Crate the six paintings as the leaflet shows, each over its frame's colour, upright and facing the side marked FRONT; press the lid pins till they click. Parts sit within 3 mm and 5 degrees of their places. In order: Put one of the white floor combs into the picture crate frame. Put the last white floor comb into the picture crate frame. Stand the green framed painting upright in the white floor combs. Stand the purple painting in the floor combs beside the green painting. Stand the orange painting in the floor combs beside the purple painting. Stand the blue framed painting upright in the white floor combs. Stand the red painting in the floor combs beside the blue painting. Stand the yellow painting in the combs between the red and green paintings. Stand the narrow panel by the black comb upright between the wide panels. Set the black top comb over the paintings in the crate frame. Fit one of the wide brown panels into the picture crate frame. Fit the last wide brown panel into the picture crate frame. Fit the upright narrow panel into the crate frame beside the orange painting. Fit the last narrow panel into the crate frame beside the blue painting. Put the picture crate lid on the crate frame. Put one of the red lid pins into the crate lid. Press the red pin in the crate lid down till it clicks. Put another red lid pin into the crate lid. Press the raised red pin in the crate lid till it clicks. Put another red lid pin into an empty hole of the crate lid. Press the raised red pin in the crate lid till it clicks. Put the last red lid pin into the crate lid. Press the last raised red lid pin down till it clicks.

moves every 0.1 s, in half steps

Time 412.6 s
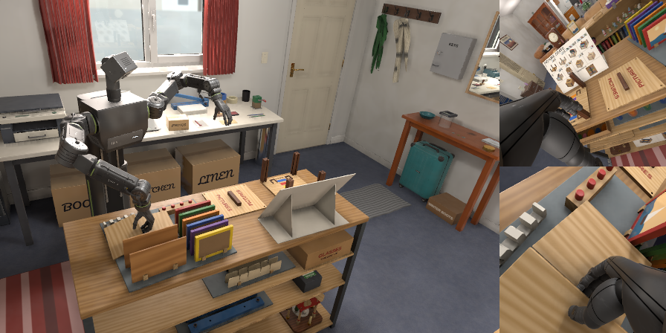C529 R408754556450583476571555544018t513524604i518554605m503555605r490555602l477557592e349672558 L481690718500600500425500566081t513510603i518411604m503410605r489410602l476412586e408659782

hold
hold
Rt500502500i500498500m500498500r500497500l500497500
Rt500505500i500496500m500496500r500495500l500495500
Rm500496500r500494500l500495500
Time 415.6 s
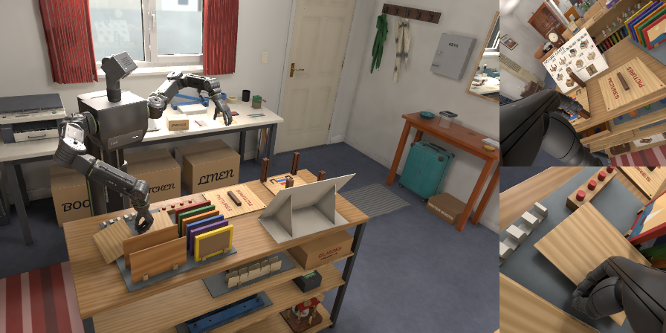C529 R407754556453585477572552546000t513535604i518545605m503543605r489543603l477545592e346672557 L481691718500600500425500566081t513510603i518411604m503410605r489410602l476412586e408659782

R470510494521490462500t500480500i500518500m500520500r500519500l500519500
R466510491524488460500t500483500i500516500r500513499l501513499
R466510491523488459500r500509499l501507499
R468508487521490462500m500505500l501505499
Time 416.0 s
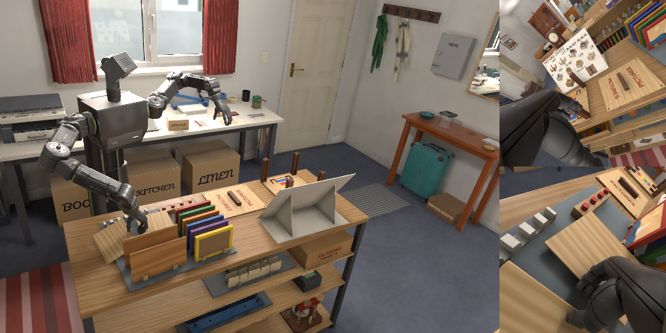C529 R403756555473595486578530555033t512516604i518563606m503562605r489561602l477562592e332676553 L481690718500600500425500566081t513510603i518411604m503410605r489410602l476412586e408659782

R469506485519492466500i500501500m500502500
R471504481516494470500e437520498
R472504483516494473500l500501500
R475504483514494477500
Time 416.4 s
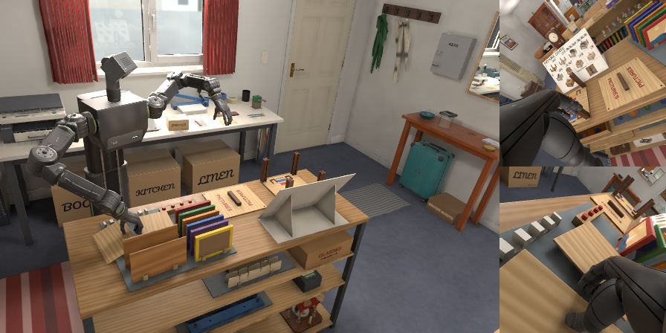C529 R399757553491599495579511561036t512515604i518564606m503564605r489564602l477566592e321681553 L481690718500600500425500566081t513510603i518411604m503410605r489410602l476412586e408659782

R479504485511494481500
R485504491507496486500
R491502494
R500502493 L498502501
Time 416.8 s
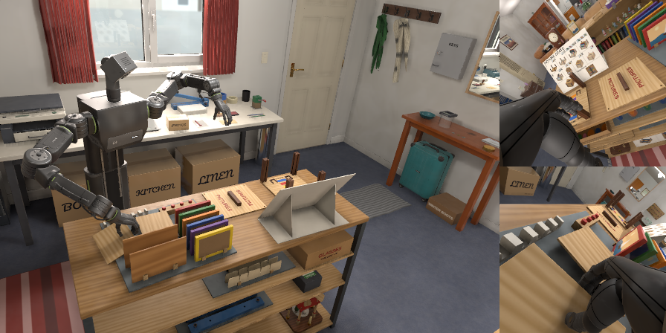C529 R397757551500600499578501563036t512515604i518564606m503564605r489564602l477566592e316684553 L481690717500600500425500566081t513510603i518411604m503410605r489410602l476412586e408659782

R508498490
R515496483
R520494480
R519494478
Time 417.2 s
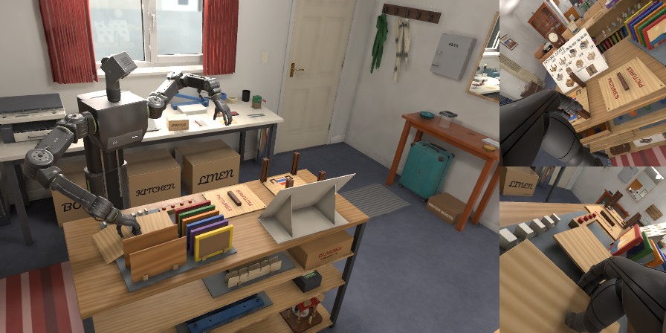C529 R399756549500600500578500563036t512515604i518564606m503564605r489564602l477566592e318684553 L481690718500600500425500566081t513510603i518411604m503410605r489410602l476412586e409659782

R517494482
R511496488
hold
hold
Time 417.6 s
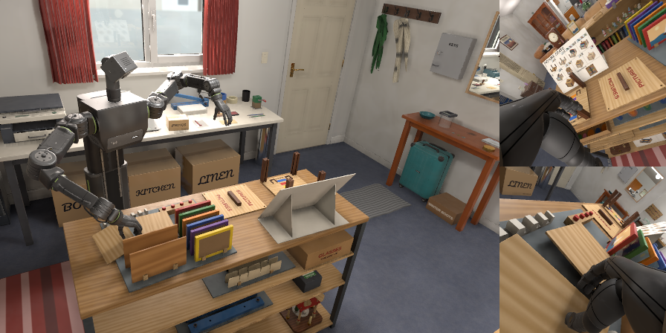C529 R401755546500600500578500563036t512515604i518564606m503564605r489564602l477566592e321685553 L481690717500600500425500566081t513510603i518411604m503410605r489410602l476412586e409659782

hold
hold
R493504507501500502500
R487504516504500502500
R479504523506500506500
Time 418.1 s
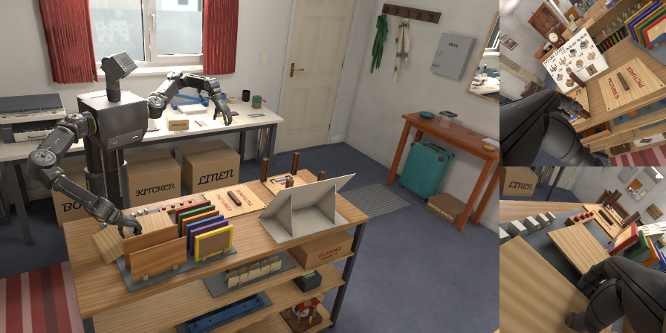C529 R400756547499600501578500563036t512515604i518564606m503564605r489564602l477566592e320685553 L481690717500600500425500566081t513510603i518411604m503410605r489410602l476412586e408659782

R476506525506500506500
R474506519505500504500
R476506511504500502500
R478506500
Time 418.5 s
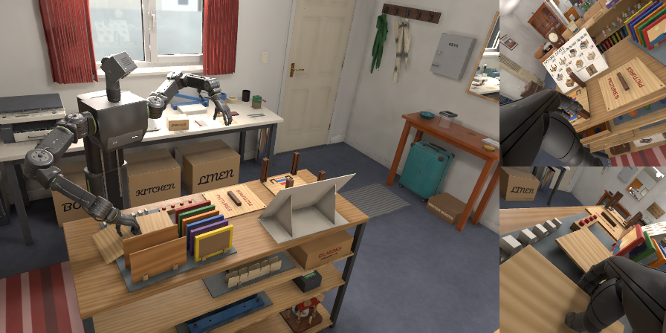C529 R397756550497600503578500563036t512515604i518564606m503564605r489564602l477566592e318685553 L481690718500600500425500566081t513510603i518411604m503410605r489410602l476412586e409659782

R477506491
R476506485e490492499
R475506483
R476504482
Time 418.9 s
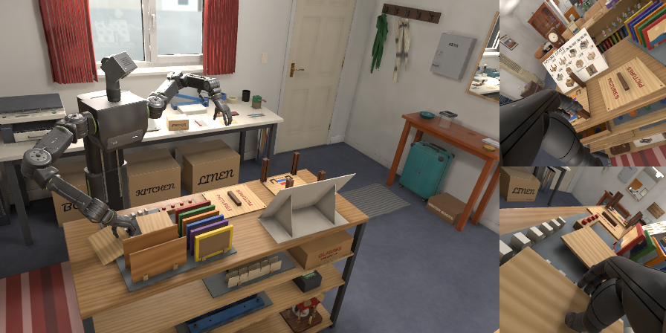C529 R393757548497600504578500563037t512515604i518564606m503564605r489564602l477566592e316684553 L481690717500600500425500566081t513510603i518411604m503410605r489410602l476412586e409659782

R476504482
R476502482
R479502485
R485502491
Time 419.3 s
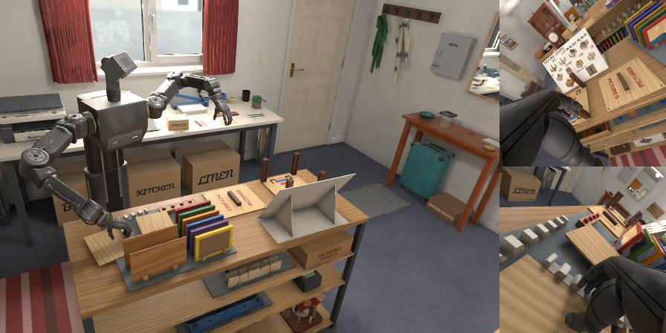C529 R390757545497600504578500563037t512515604i518564606m503564605r489564602l477566592e314684554 L481690717500600500425500566081t513510603i518411604m503410605r489410602l476412586e409659782

R494502494
R509500499
R525498502497500499500
R542496506496500498500
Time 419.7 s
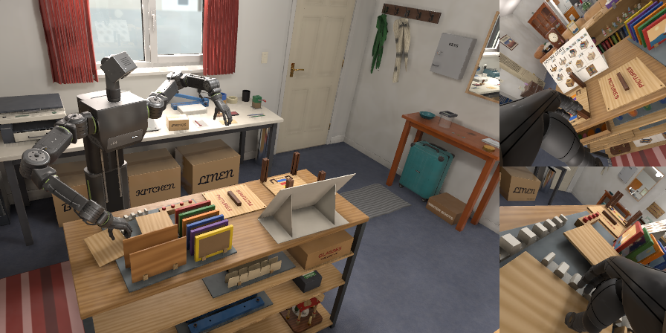C529 R392757545497600503578500563037t512515604i518564606m503564605r489564602l477566592e314684554 L481690717500600500425500566081t513510603i518411604m503410605r489410602l476412586e409659782

R553494508495500496500
R553494508494500494500
R548494507
R532496505
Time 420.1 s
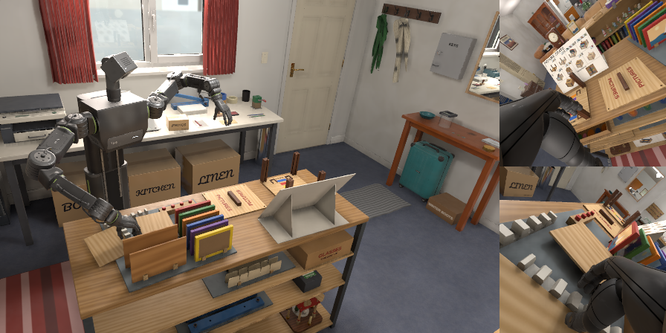C529 R400756546499600501578500563037t512515604i518564606m503564605r489564602l477566592e320685553 L481690717500600500425500566081t513510603i518411604m503410605r489410602l476412586e409659782

hold
R506500501499500498500
hold
hold
R498502501
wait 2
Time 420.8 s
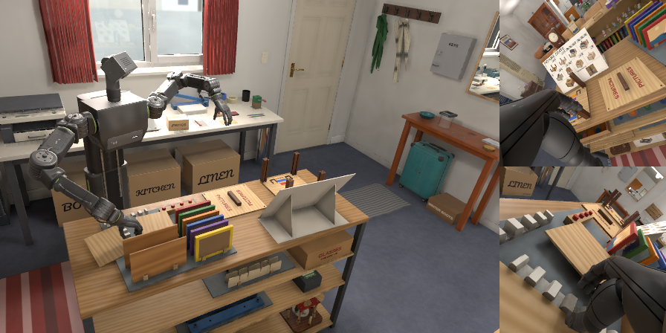C529 R402756546500600500578500563037t512515604i518564606m503564605r489564602l477566592e322685553 L481690718500600500425500566081t513510603i518411604m503410605r489410602l476412586e409659782

R498512501
R499522503
R499528503
R498528501
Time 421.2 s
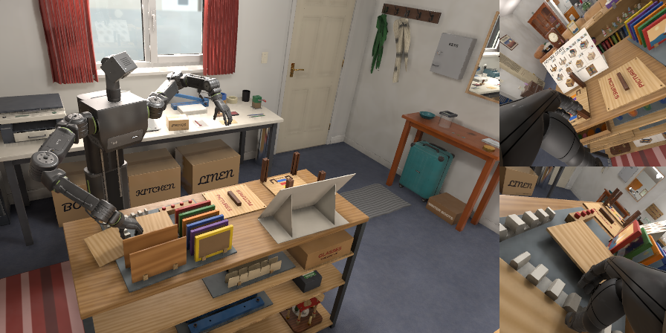C529 R402759547500600500578500563037t512515604i518564606m503564605r489564602l477566592e322686553 L481690718500600500425500566081t513510603i518411604m503410605r489410602l476412586e409659782

hold
R498512501
hold
Rt500503500i500496500m500497500r500497500l500498500
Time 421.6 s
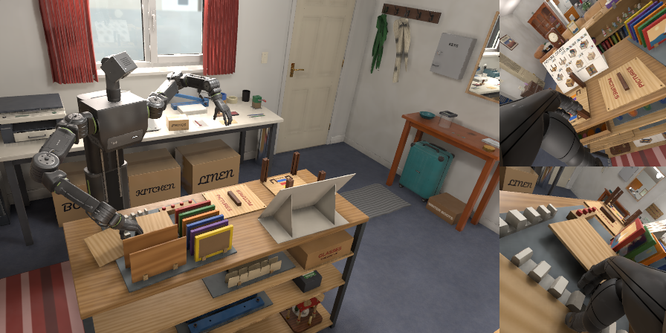C529 R402760547500600500578500563036t512515604i518564606m503564605r489564602l477566592e323687554 L481690718500600500425500566081t513510603i518411604m503410605r489410602l476412586e409659782

Rt500505500i500494500m500495500r500495500l500495500
Rt500505500i500494500m500495500r500495500
Rt500505500i500494500m500495500r500495500l500495500
Rt500504500i500494500m500495500r500495500l500495500
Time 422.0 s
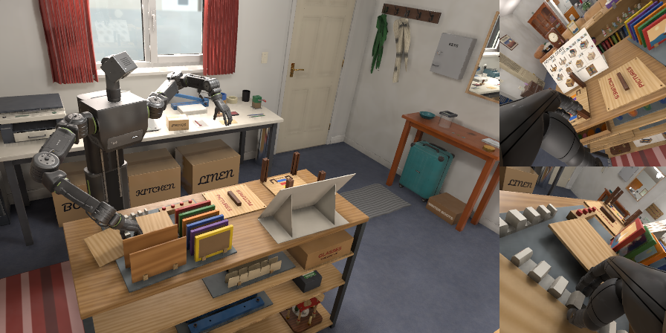C529 R402761547500600500578500563024t513520604i518556606m503558605r489558602l477560592e323687554 L481690718500600500425500566081t513510603i518411604m503410605r489410602l476412586e409659782

Rt500504500i500494500m500495500r500495500l500495500
Rt500504500i500494500m500495500r500495500l500495500
R497502499t500499500i500498499m500495500r500495500l500495500
Ri500499499m500495500r500494500l500495500
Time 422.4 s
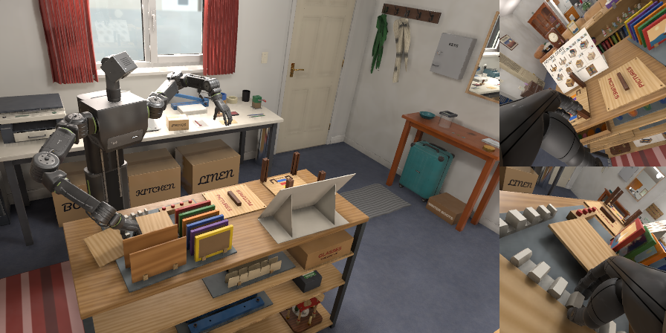C529 R402760547500600500578500563020t513520605i518553606m503553606r489552602l477554592e323687554 L481690718500600500425500566081t513510603i518411604m503410605r489410602l476412586e409659782

Rt500506499i500495499m500500499r500494500l500493500
Rt501513497i500493499m500500499r500499499
Rt502519495i499490498m500499499r500497499
Ri499491497m500497499
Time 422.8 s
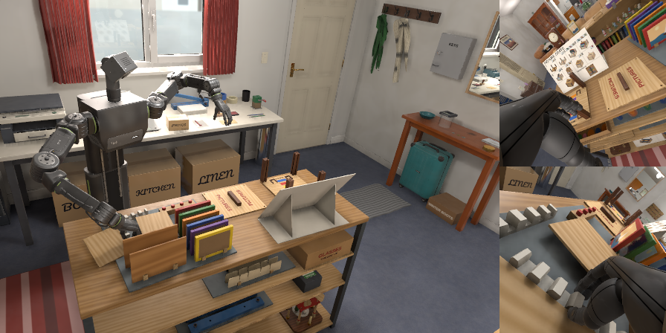C529 R402760547500600500578500563017t513522605i518552606m503553605r489552603l477548592e323687554 L481690718500600500425500566081t513510603i518411604m503410605r489410602l476412586e409659782

Ri499490496m500496498r501497499
Rr501496499
Rm501496499
Rm501497499r500497499
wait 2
R498486501e501482497
R498468501
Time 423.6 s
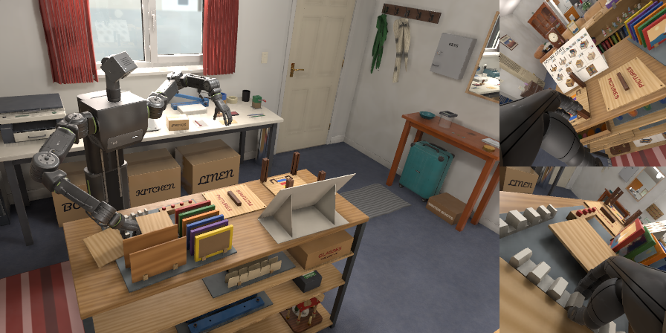C529 R402759546500600500578500563017t512522605i517552605m504552605r489551603l477548592e323687554 L481690717500600500425500566081t513510603i518411604m503410605r489410602l476412586e409659782

R498438501
R497412499
R497386499
R497370499e476440499 Le502498499
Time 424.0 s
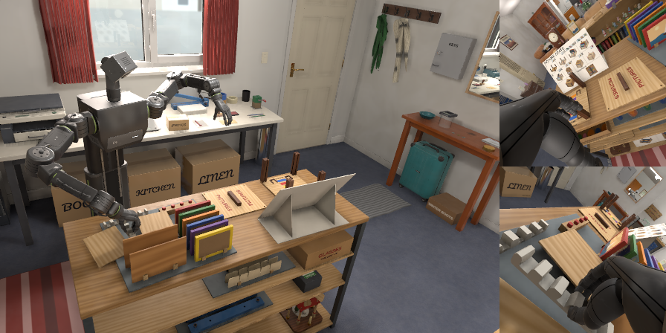C529 R402745546500600500578500563017t513522605i517552606m504553605r490549602l477548592e320681553 L481690718500600500425500566081t513510603i518411604m503410605r489410602l476412586e408659782

R498364501e477440501
R497364502e482442502
R497378502e489452502
R497400502e491458504
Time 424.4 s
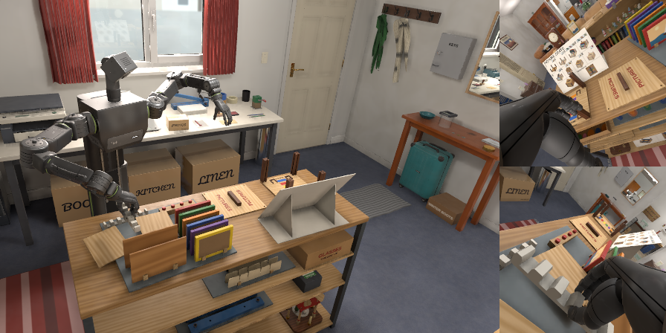C529 R402724546500600500578500563017t513522605i517552606m504553605r490549602l477548592e316672553 L481690718500600500425500566081t513510603i518411604m503410605r489410602l476412586e408659782

R497436502500498500500
hold
hold
hold
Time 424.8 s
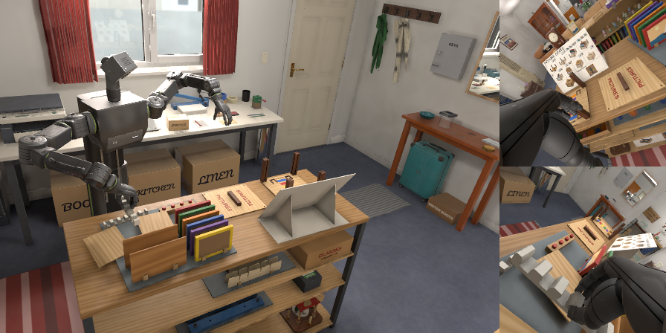C529 R402718547500600500577500563017t513522605i517552606m504553605r490549602l477548592e316669553 L481690717500600500425500566081t513510603i518411604m503410605r489410602l476412586e408659782

hold
R498500501
hold
R498490501e500488500 L498490501e504492499
R498474501e500472500 L498474501e504476499
R498456501e500454500 L498456501e504458499
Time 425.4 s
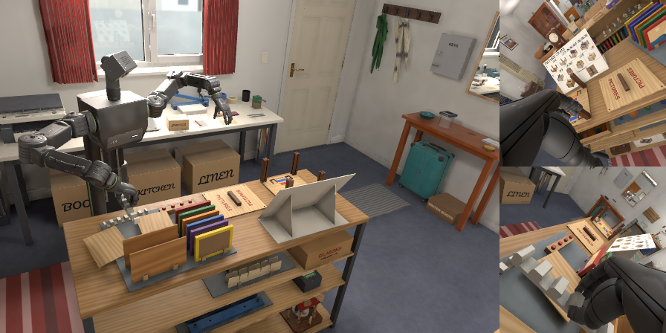C529 R402716547500600500577500563017t513522605i517552606m504553605r490549602l477548592e316668553 L481688717500600500425500566081t513510603i518411604m503410605r489410602l476412586e409658782

R498446501e500444500 L497448502e502446499
R498448501e500442500 L497448502e502444499
R498462501e500456500 L496462501e502456499
hold
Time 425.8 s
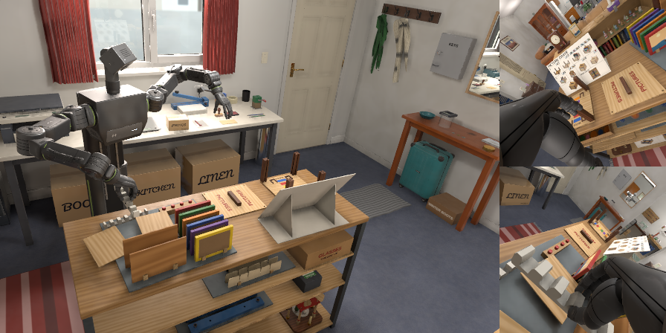C529 R402708547500600500577500563017t513522605i517552606m504553605r490549602l477548592e316660553 L481680718500600500425500566081t513510603i518411604m503410605r489410602l476412586e408649782

hold
L498498501
hold
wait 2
R496500501 B500501500
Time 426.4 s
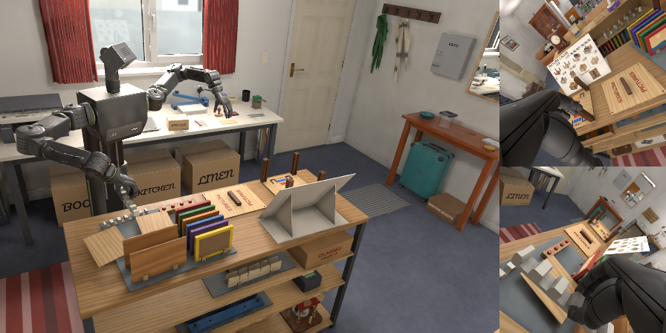C529 R402707547500600500577500563017t513522605i517552606m504553605r490549602l477548592e316659553 L481680718500600500425500566081t513510603i518411604m503410605r489410602l476412586e408648782

B502506501
B505513503
B508520504
B511526505
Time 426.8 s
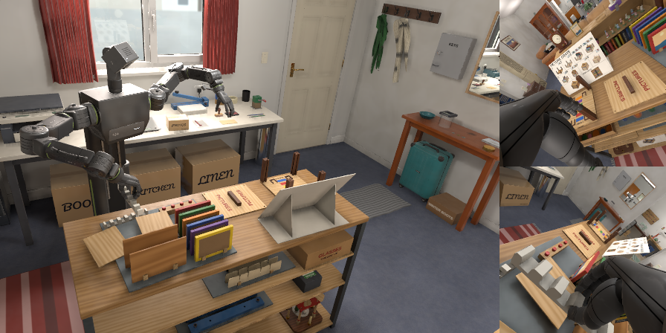C529 R406707549500600500577500564017t513522605i517552606m504553605r490549602l477548592e322659556 L484679720500600500424500566081t513510603i518411604m503410605r489410602l476412586e413648785

B513533507
Ri500488496r500501500 B515539508
B517544509
B519549510
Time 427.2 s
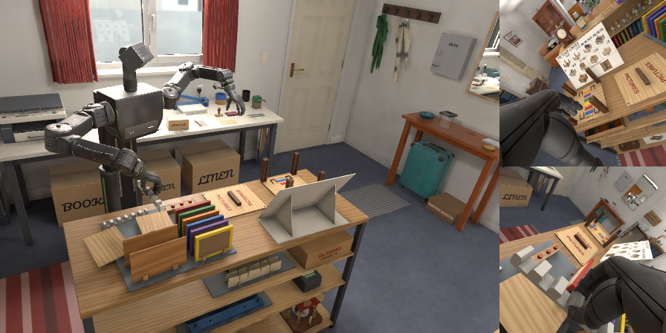C529 R426707559500600500575500566017t513522605i518552606m504553605r490550602l477548592e340659563 L500679732500600500423500564081t513510603i518411604m503410605r489410602l476412586e426648795

B521554511
B522558512
B523561513
B524563513
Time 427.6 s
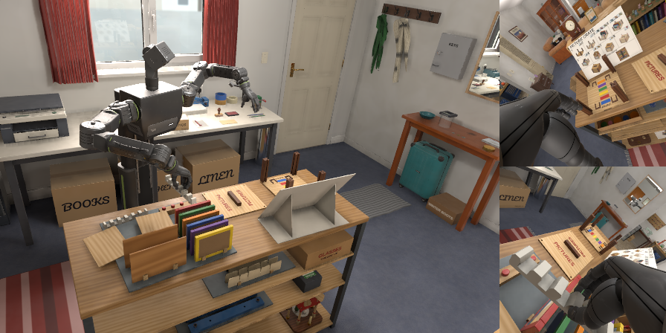C529 R454707575500600500573500569017t513522605i518552606m504553605r490551602l477548592e368659576 L522680750500600500421500561081t513510603i518411604m503410605r489410602l476412586e445648810

B525564513
B525565514
B525565514
B524564513
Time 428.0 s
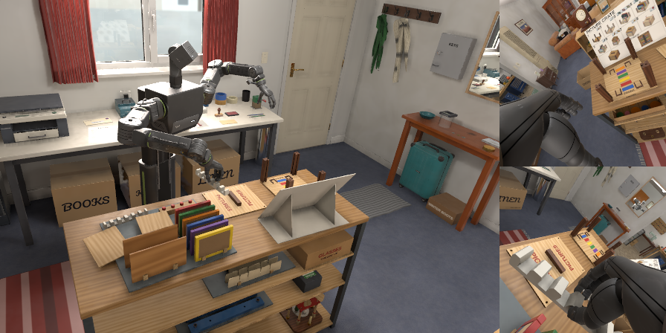C529 R486707594500600500570500571017t513522605i518552606m504553605r490551602l477548592e399658591 L546680772500600500418500558081t513510603i518411604m503410605r489410602l476412586e467648829

B524562513
B523560512
B522558512
B521554511
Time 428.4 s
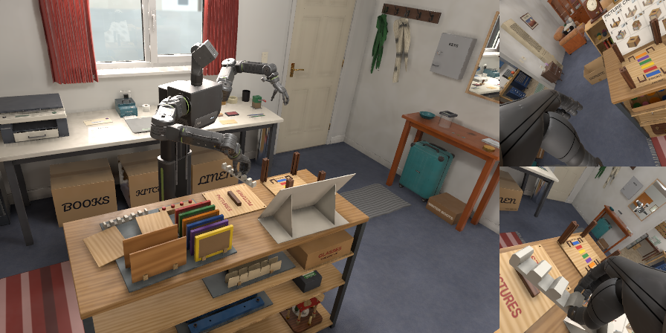C529 R514707613500600500567500574017t513522605i518552606m504553605r490551602l477548592e428658607 L567680794500600500416500554081t513510603i518411604m503410605r489410602l476412586e486648847

B519549510
B517544509
B515539508
B513533507
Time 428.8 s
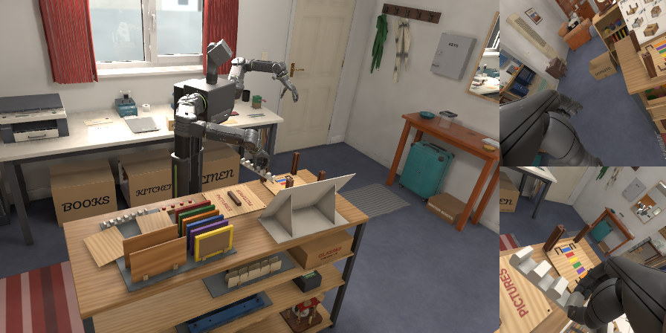C529 R535707628500600500565500576017t513522605i518552606m504553605r490551602l477548592e449659620 L583680810500600500415500552081t513510603i518411604m503410605r489410602l476412586e500648861

B510526506
B508519504
B505512502
B502506501
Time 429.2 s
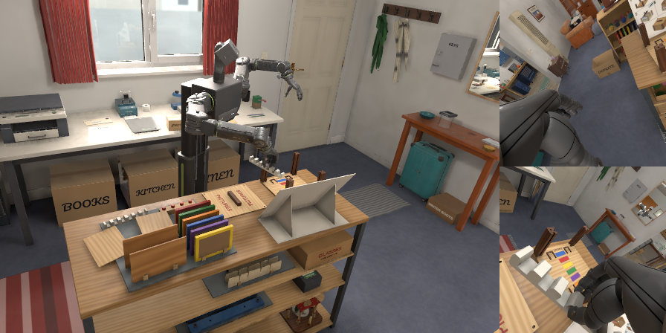C529 R544707635500600500564501577017t513522605i518552606m504553605r490551602l477548592e458659625 L590680818500600500414500551081t513510603i518411604m503410605r489410602l476412586e506648867

hold
hold
hold
hold
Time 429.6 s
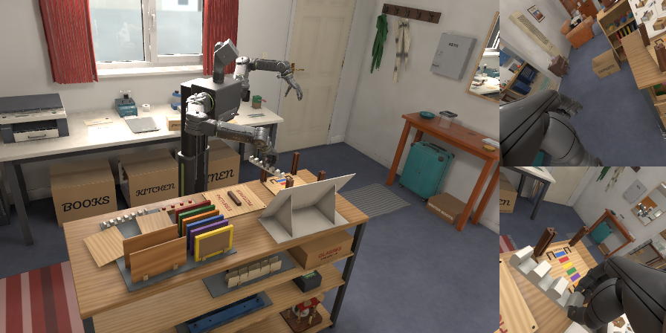C529 R544707635500600500564500577017t513522605i518552606m504553605r490551602l477548592e458658626 L589679818500600500414500551081t513510603i518411604m503410605r489410602l476412586e507648867

Rt503517495m499497499
hold
hold
hold
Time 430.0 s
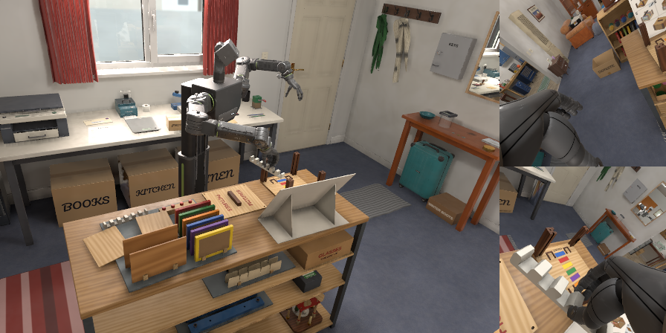C529 R544707635500600500564500577017t513522604i518552606m503553605r490551602l477548592e459659626 L590680818500600500414500551081t513510603i518411604m503410605r489410602l476412586e507648867

R509506518500504500500 L519502492500508500500
R524514537500510500500 L547504484500518500500
R546522563500516500500 L580506472500528500500
R561528582500520500500 L601508465500538500500
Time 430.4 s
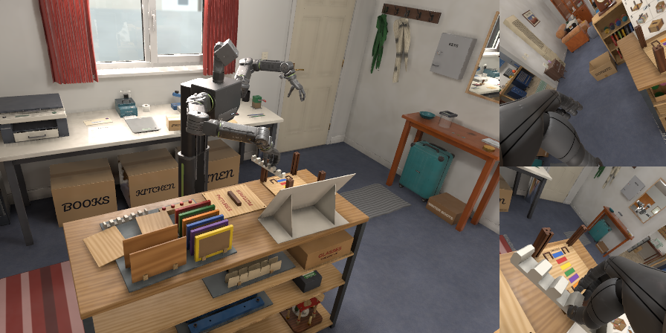C529 R547709639500600500567501574017t513522604i518552606m503553605r490551602l477548592e461659626 L595680816499600500418499557081t513510603i518411604m503410605r489410602l476412586e515650867

R570532596500524500500e558490512 L609508455499544498500
R571534602502526499500e566484517 L606510450499546498500
R571534604501528497500e575478523 L593508444499548498500
R571534604501528497500t501516496e581480529 L580508440499548498500
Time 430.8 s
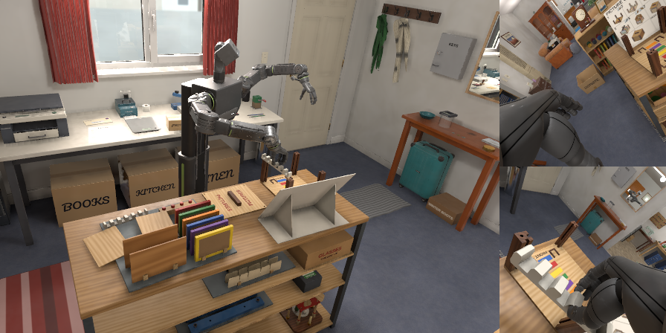C529 R559714655499600500577501564017t514523604i518552606m503553605r490551602l477548592e471657628 L613681808499600500434499576081t513510603i518411604m503410605r489410602l476412586e537657862

R568534601501526497500e585478535 L566508436499548498500
R564532594501524497500e583478539 L553508435499546498500e601544432
R553528578501520497500e573480538 L539508432501546497500e584518435
R540524562502516499500e558482534 L530506428501546497500e569492438
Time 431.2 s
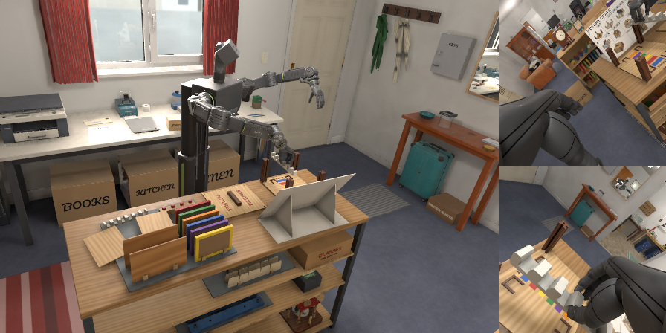C529 R570719670499600500585501553017t513522605i518552606m503553605r490551602l477548592e484654634 L623682798499600499456500590081t513510603i518411604m503410605r489410602l476412586e553665852

R523518540 L515502424501548497500e560476442
L504500421501548497500e552468444
R503504508 L489502417501548497500e544468450
L478504414501548497500e539472453
